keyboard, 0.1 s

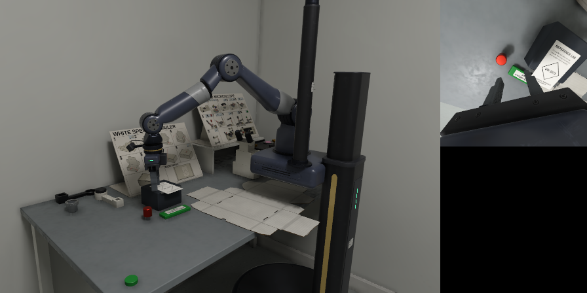R -225 382 1036, 4 100 2, -6 -2 100, 47. Base. Camera 1265, 0 22 97, 100 -2 0

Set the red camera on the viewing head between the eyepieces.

> a8 f10 s9 j1
